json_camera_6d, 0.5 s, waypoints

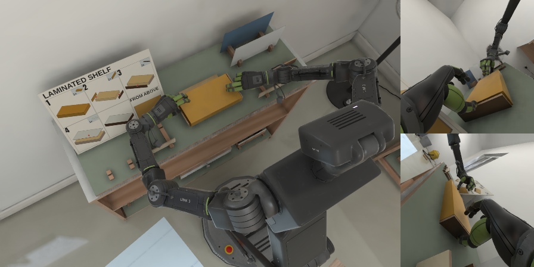R 149 -205 1346, -69 4 72, -71 19 -68, 54, tips 15 13 124, 23 81 126, 6 81 125, -10 40 66, -21 39 59. L -75 -117 1263, 58 -23 78, -51 65 57, 53, tips 15 -13 124, 24 -81 125, 6 -81 125, -10 -40 66, -21 -39 60. Base. Camera 1222, 5 -37 -93
{"right": {"position": [0.149, -0.205, 1.346], "rotation": [0.164, 0.981, 0.101, -0.705, 0.188, -0.683], "gripper": 0.054, "thumb": [0.015, 0.013, 0.124], "index": [0.023, 0.081, 0.126], "middle": [0.006, 0.081, 0.125], "ring": [-0.010, 0.040, 0.066], "little": [-0.021, 0.039, 0.059]}, "left": {"position": [-0.075, -0.117, 1.263], "rotation": [0.636, 0.727, -0.260, -0.509, 0.648, 0.567], "gripper": 0.053, "thumb": [0.015, -0.013, 0.124], "index": [0.024, -0.081, 0.125], "middle": [0.006, -0.081, 0.125], "ring": [-0.010, -0.040, 0.066], "little": [-0.021, -0.039, 0.060]}, "base": [0.000, 0.000, 0.000]}

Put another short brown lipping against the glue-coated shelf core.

{"right": {"position": [0.149, -0.205, 1.346], "rotation": [0.164, 0.981, 0.101, -0.705, 0.188, -0.684], "gripper": 0.053, "thumb": [0.015, 0.013, 0.124], "index": [0.024, 0.081, 0.125], "middle": [0.006, 0.081, 0.125], "ring": [-0.010, 0.040, 0.065], "little": [-0.021, 0.039, 0.059]}, "left": {"position": [-0.064, -0.123, 1.264], "rotation": [0.636, 0.726, -0.261, -0.507, 0.648, 0.568], "gripper": 0.062, "thumb": [0.015, -0.004, 0.124], "index": [0.024, -0.081, 0.125], "middle": [0.006, -0.081, 0.125], "ring": [-0.010, -0.040, 0.066], "little": [-0.021, -0.039, 0.060]}, "base": [0.000, 0.000, 0.000]}
